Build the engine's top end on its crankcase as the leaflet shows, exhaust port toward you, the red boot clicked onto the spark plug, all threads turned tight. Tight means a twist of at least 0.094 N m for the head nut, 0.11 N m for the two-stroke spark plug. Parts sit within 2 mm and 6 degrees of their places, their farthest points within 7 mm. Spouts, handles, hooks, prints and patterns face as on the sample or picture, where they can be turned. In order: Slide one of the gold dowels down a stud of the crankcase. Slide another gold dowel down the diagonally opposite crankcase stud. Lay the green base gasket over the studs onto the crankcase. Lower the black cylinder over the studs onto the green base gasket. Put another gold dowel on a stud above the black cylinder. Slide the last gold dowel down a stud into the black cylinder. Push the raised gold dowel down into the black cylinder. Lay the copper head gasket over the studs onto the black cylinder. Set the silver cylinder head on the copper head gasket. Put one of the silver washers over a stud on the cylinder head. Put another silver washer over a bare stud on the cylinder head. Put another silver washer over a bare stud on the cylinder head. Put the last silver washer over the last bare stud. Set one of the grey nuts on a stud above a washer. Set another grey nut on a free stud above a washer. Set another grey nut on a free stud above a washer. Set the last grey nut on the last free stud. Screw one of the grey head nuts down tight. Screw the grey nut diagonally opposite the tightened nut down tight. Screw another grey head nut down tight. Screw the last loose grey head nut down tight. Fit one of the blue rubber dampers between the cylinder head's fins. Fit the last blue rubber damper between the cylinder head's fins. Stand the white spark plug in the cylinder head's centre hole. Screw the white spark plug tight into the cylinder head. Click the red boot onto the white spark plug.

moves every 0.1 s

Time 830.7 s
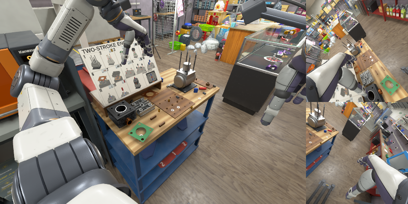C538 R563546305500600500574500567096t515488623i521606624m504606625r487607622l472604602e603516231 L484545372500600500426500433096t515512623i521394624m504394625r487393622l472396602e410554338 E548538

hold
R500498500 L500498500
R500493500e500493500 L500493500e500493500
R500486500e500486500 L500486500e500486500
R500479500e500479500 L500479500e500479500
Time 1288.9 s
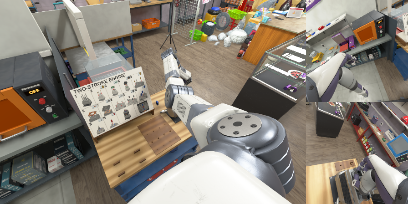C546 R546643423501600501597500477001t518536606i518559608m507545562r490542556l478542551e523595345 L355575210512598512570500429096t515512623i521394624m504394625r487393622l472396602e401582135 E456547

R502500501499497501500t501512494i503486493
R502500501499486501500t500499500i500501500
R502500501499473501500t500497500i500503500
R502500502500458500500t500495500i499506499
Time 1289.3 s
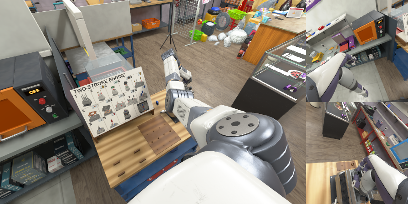C546 R547643423500600500600500493004t518534607i518560608m507545562r490542556l478542551e524601342 L355575210512598512570500429096t515512623i521394624m504394625r487393622l472396602e401582135 E456547

R502500501500448500500t500495500i499506500m500499504r500500503l500499503
R501500500500443500500t499495500i499503500m500499506r500499503
R501499500500442500500t499498500i500501500m500500506r500498507l501498506
R501499501501442500500m500500506r500499504
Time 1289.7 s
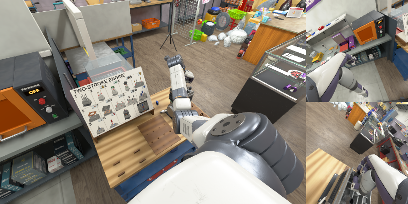C546 R547643424500600499580501560012t517528607i517565608m507544568r490541560l478540554e532616329 L355575210512598512570500429096t515512623i521394624m504394625r487393622l472396602e401582135 E456547

R501500502501442500500t500501500m500500505r500500504l500500503e544516478
R500500502501441500500m500499504r500500502l500500502
R500500502500442501500r500500502
R500499501500442501500r500500502
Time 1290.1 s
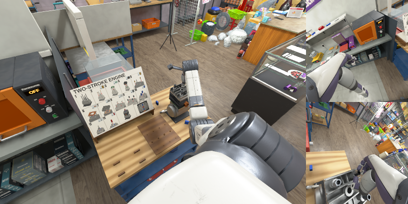C547 R547643424501600500525500597011t517529607i518565608m507543573r490541564l478540558e549620322 L355575210512598512570500429096t515512623i521394624m504394625r487393622l472396602e401582135 E456547

R500499502500442501500m500500501l501500501
R500499502500441501500r500499501
R499500502500442501500r500499501e522469525
R499500501500442501500
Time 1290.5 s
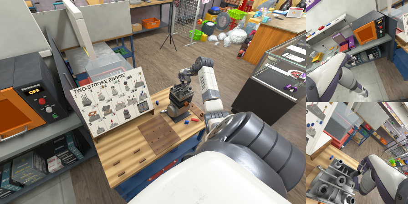C546 R547643425501600500451501587010t517529607i518565608m507543574r490540566l479539559e562612327 L355575210512598512570500429096t515512623i521394624m504394625r487393622l472396602e400582135 E456547

R498500501500443502500
R500499501500450501500
R500499500500460501500
R500499500500477500500
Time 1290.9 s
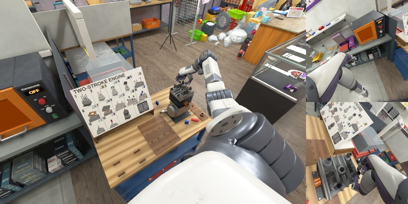C547 R546644425500600500404500530010t517529607i518565608m507543574r490540566l479539559e562595341 L355575210512598512570500429096t515512623i521394624m504394625r487393622l472396602e401582135 E456547

R500499499500490500500
R500499499500498500500
hold
hold
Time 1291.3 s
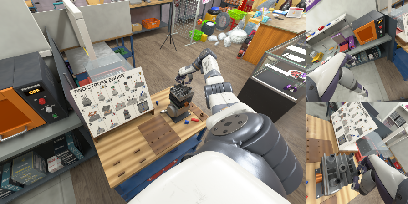C546 R546643425500600500402500521010t517529607i518565608m507543574r490540566l479539559e561592344 L355575210512598512570500429096t515512623i521394624m504394625r487393622l472396602e401582135 E456547

R500501501500501500500t500505500i500495500
hold
R500500500500502500500i501495500
R500500500500504500500i501495500
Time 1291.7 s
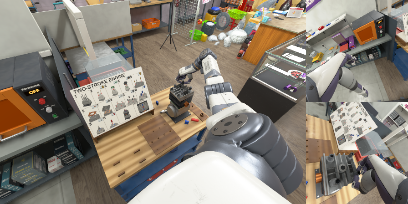C547 R546643425500600500402500522004t517533607i518560608m507543574r490540566l479539559e561592343 L355575210512598512570500429096t515512623i521394624m504394625r487393622l472396602e401582135 E456547

R500500500500514500500t500497500i501495500
R501500500500527500500t500498499i500499499
R501500499500541500500t502512493i502489493m500500498r500500499l500500499e509544465
R502500499500551500500t503525485i504479484m500500497r500500497l500500497
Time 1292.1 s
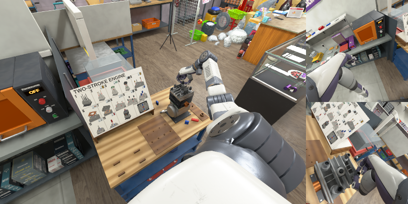C547 R547643425500600500410500544004t517531607i519558608m507543574r490540566l479539559e564602335 L355575210512598512570500429096t515512623i521394624m504394625r487393622l472396602e401582135 E456547

R502500498500557500500t504528481i506475479m500500497
R501500498500558500500t504529478i507473475m500500497r500500497l501501497e487535469
R500500498500558500500i507472475m500500497r500500497
R500500498500558500500m500500497l501501498
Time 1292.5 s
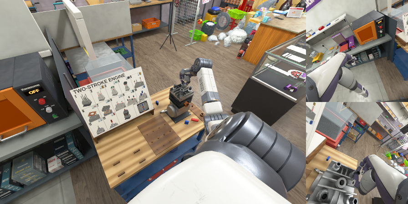C546 R547643424500600500471500596001t519535606i518559608m507543570r490540562l479540555e560616323 L355575210512598512571500429096t515512623i521394624m504394625r487393622l472396602e400582135 E456547

R499500499499559500500i508471474m500500497r500500497l500500498
R499500499499559500500m500500497l500500498
R499500500499559500500m500500497r500501497l500500498
R499500500499558500500
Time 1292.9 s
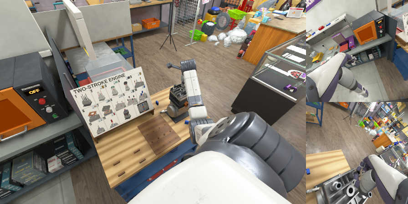C546 R547643424499600500546500589000t519536606i518559608m507543566r490540559l479540553e545620323 L355575210512598512570500429096t515512623i521394624m504394625r487393622l472396602e401582135 E456547

R499500500499558500500m500501498r500501498l500501498
R499500501499558499500
R499500501499558499500
R499500501499557500500m500501499r500501499
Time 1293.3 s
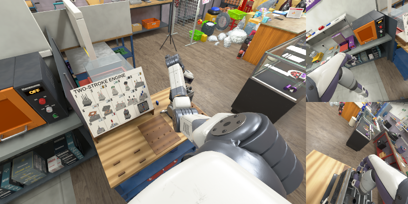C546 R547643423500600501595500533001t519536606i518559608m507544564r490541557l478541551e530612333 L355575210512598512570500429096t515512623i521394624m504394625r487393622l472396602e401582136 E456547

R500500501499550500500
R500500501499540500500
R501499501499524500500t502526479r499502499
R501499501
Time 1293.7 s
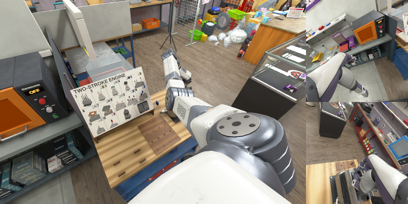C546 R547643423500600501598500482001t519536606i518559608m507545563r490542556l478541551e524596345 L355575210512598512570500429096t515512623i521394624m504394625r487393622l472396602e401582135 E456547

hold
hold
R501500501499499501500t502522486i506476481
R502500501499497501500t500508496i502490495
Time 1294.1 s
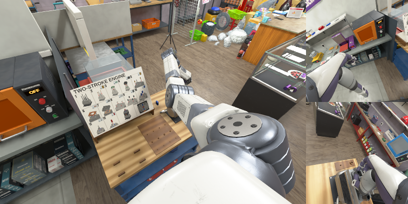C546 R547643423500600500597500477001t519536606i518559608m507545563r490543556l478542551e524595345 L355575210512598512570500429096t515512623i521394624m504394625r487393622l472396602e401582135 E456547

R502500501499486501500t500499500i500501500
R502500501500473500500t500497500i500504500
R502500501500458500500t500495501i499506500
R501500500499447500500t499495500i499506500m500499505r500498504l500499504
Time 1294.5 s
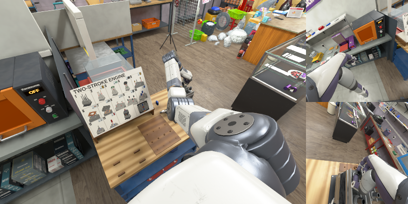C547 R547644423500600501600500506007t519532607i518562608m507545563r490543556l478542551e526605338 L355575210512598512570500429096t515512623i521394624m504394625r487393622l472396602e401582135 E456547

R501499500500442500500i500503500m500500506r500499504l500499503
R501499500500442500500m500500506r500498507l501498506e536533467
R501499501501442500500t499500500m500500505r500499504l501500503
R501499502501441500500m500499505r500500503l500500503
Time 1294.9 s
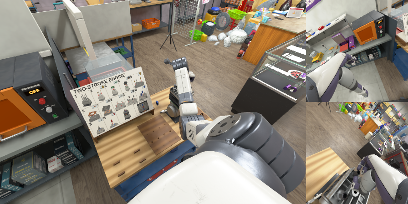C546 R547643424500600500560500580011t518528607i518565608m507544571r490541563l478540557e538619326 L355575210512598512570500429096t515512623i521394624m504394625r487393622l472396602e401582135 E456547

R500500503501441501500t500501500r500500502l500500502
R500499502500441501500r500500502
R500499502500442501500r500500502
R500499502500442501500r500500502l501500501
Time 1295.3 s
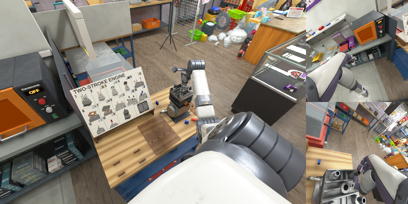C546 R547643424500600499497501600010t518529607i518565608m507544574r490541565l478540558e554619322 L355575210512598512570500429096t515512623i521394624m504394625r487393622l472396602e400582135 E456547

R500500502500442501500
R499500502500442501500r500499501
R499500502500441501500
R498499501500443502500
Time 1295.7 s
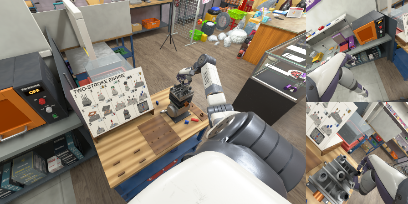C546 R547644425501600500422501562010t518529607i518565608m507544574r490540566l479540559e564608330 L355575210512598512570500429096t515512623i521394624m504394625r487393622l472396602e400582135 E456547

R499498501500451502500
R499498500500461501500
R500499500500476500500
hold
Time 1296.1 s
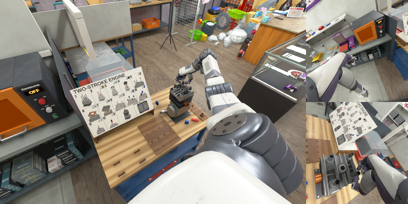C547 R546643425500600500403500523010t518529607i518565608m507544574r490540566l479540559e561592343 L355575210512598512570500429096t515512623i521394624m504394625r487393622l472396602e401582135 E456547

hold
hold
hold
R500500500t500505500i500494500
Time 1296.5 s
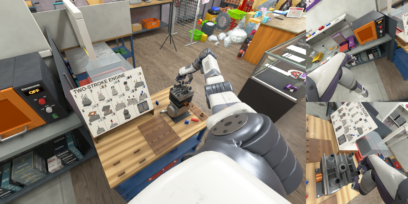C546 R546643425500600500402500521010t518530607i518565608m507544574r490540566l479540559e561591344 L355575210512598512570500429096t515512623i521394624m504394625r487393622l472396602e400582135 E456547

R500500500500501501500
Ri501494500
R500500500500504500500i501494500
R500500500500514500500t500497499i500499499
